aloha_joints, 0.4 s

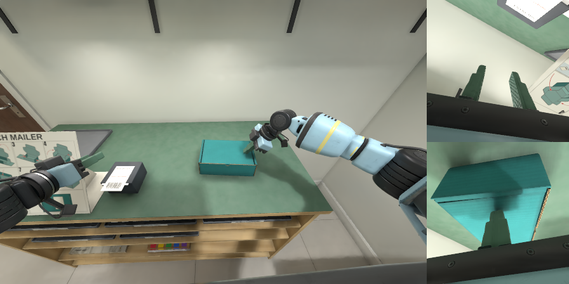R joints 90 41 -78 81 93 -64 -51, 591 -188 978, 20 44 -87, -98 11 -17, 0. L joints 123 90 -122 139 9 -40 97, 471 347 1098, 93 -14 -33, 5 96 -26, 40. Torso joints 486. Base. Head -4 40. Camera 138 -6 1419, 76 -6 -64, -7 -100 0
[2.149, 1.579, -2.126, 2.420, 0.164, -0.706, 1.687, 0.37, 1.574, 0.722, -1.368, 1.417, 1.624, -1.121, -0.882, 0.00, 0.486, 0.000, 0.000, 0.000, -0.072, 0.699]

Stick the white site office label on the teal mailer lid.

[2.051, 1.767, -2.039, 2.417, 0.366, -0.516, 1.171, 0.37, 1.559, 0.716, -1.370, 1.407, 1.616, -1.110, -0.889, 0.00, 0.486, 0.000, 0.000, 0.000, -0.074, 0.699]
